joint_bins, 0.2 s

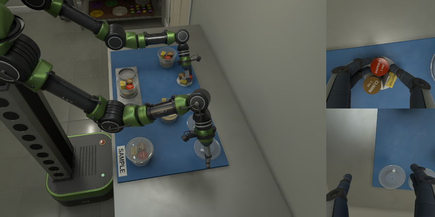R joints 13 38 80 -36 -97 -126, 665 -421 148, 0 0 -100, -20 98 0, 126, tips 0 -75 146, 12 74 147, -12 74 147. L joints -4 45 49 42 -86 75, 760 100 45, 26 -5 -96, -22 -98 0, 40, tips 0 29 145, 12 -28 146, -12 -29 146. Torso joints 629. Base. Camera 425 -849 985, 12 61 -78, 99 -17 2

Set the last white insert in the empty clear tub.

128 128 128 128 128 128 255 128 128 128 128 128 128 128 128 128 126 130 142 122 112 139 81 128 128 128 128 128 128 128 128 128 128 128 128 128
